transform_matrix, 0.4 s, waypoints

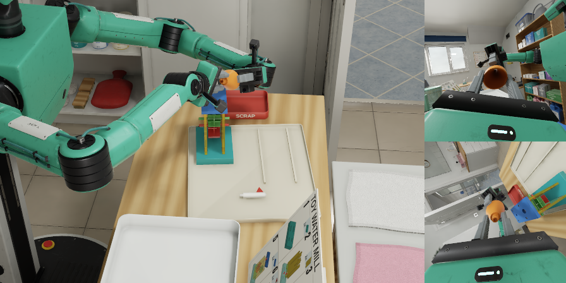R 599 84 1158, 32 85 -42, -30 -33 -90, 28. L 617 130 1135, -31 -86 40, -93 18 -32, 50. Base. Camera 902 -1495 2187, -16 78 -61, 98 20 -1
right matrix: 0.901 -0.295 0.318 0.599 -0.409 -0.329 0.851 0.084 -0.147 -0.897 -0.417 1.158; gripper: 0.028
left matrix: -0.205 -0.929 -0.307 0.617 0.471 0.181 -0.863 0.130 0.858 -0.322 0.401 1.135; gripper: 0.050
base: 0.000 0.000 0.000

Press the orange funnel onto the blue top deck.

right matrix: 0.901 -0.294 0.318 0.596 -0.408 -0.329 0.852 0.073 -0.146 -0.897 -0.417 1.163; gripper: 0.044
left matrix: -0.215 -0.927 -0.307 0.619 0.455 0.183 -0.872 0.136 0.864 -0.327 0.382 1.133; gripper: 0.040
